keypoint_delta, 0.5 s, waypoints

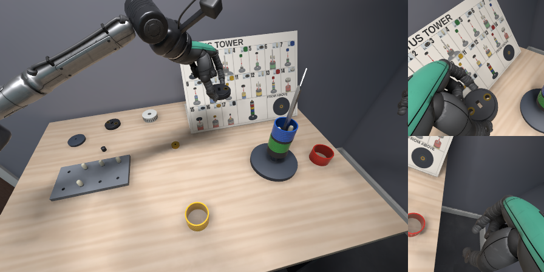R 431 278 322, -1 100 0, 18 0 98, 14, tips 15 26 124, 15 66 125, 6 43 74, -10 40 66, -21 39 59. L 27 253 416, 38 91 -12, -32 0 -95, 34, tips 15 -13 124, 15 -80 125, 7 -45 64, -10 -42 57, -22 -41 52. Base. Head 12 35. Camera 1252, -3 71 70, 100 4 0

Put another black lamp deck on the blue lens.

R502500499501499505500499496t500501500i500501500m500500501r500501500l500500500 L594428467509500520495500493t500492499i501507499m500500500r500500500l500500500 B500500500
